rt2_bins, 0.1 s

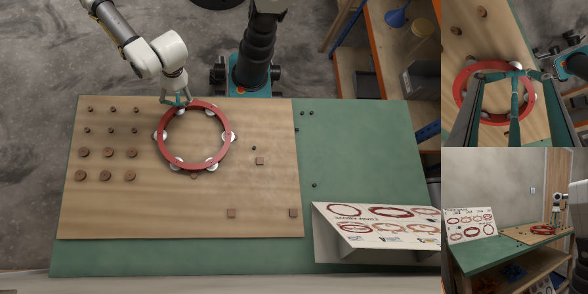R 410 -330 71, 0 0 -100, -54 84 0, 0, tips 0 -5 199, 6 3 200, -4 3 200. Base. Camera 900 -238 1020, -33 5 -94, 0 100 6

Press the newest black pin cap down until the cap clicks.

0 128 129 135 128 128 128 255 128 128 128 128 128 128 128 128 128 128 128 128
